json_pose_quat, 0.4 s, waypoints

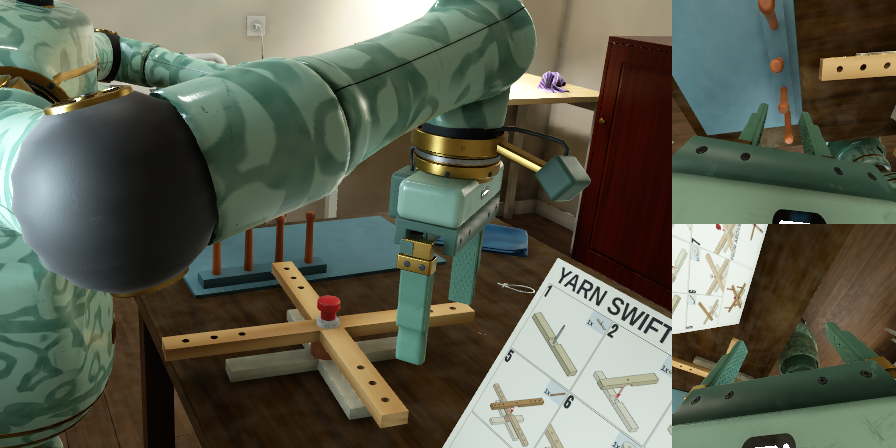R 419 -379 318, 0 -1 -100, -66 -75 1, 110. L 387 392 151, 1 0 -100, -20 -98 0, 44. Base. Camera 187 -877 585, 26 90 -34, 97 -26 5
{"right": {"position": [0.419, -0.379, 0.318], "rotation": [0.003, 0.935, -0.355, -0.001], "gripper": 0.110}, "left": {"position": [0.387, 0.392, 0.151], "rotation": [0.002, -0.995, 0.102, -0.005], "gripper": 0.044}, "base": [0.000, 0.000, 0.000]}

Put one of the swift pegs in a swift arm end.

{"left": {"position": [0.387, 0.393, 0.101], "rotation": [0.002, -0.995, 0.102, -0.001]}}
